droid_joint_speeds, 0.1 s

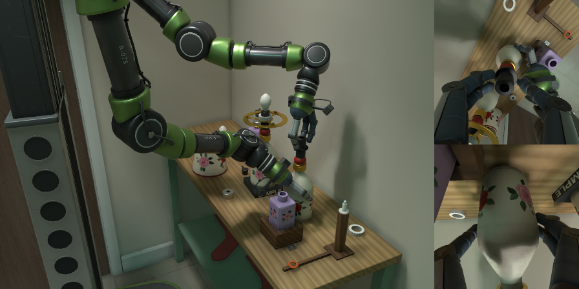R joints -22 1 70 -61 -53 -36, 579 -116 93, 66 18 -73, -26 97 0, 84, tips 0 -50 145, 12 51 146, -12 51 146. L joints -29 42 48 34 -103 71, 582 -115 258, 5 4 -100, -79 -61 -6, 39, tips 0 29 146, 12 -27 147, -12 -28 146. Torso joints 776. Base. Camera 90 -1108 792, 21 87 -44, 97 -25 -3

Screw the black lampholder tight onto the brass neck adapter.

[0.00, 0.00, 0.00, 0.00, 0.00, 0.00, 0.45, 0.000, 0.000, 0.000, 0.000, 0.000, 0.000, 0.000, 0.000, 0.000, -0.01, -0.04, 0.06, -0.02, -0.01, -0.03, 0.70, 0.000, -0.025, 0.000, 0.000, 0.016, 0.001, 0.000, 0.021, 0.000, 0.000, 0.000, 0.000, 0.00]
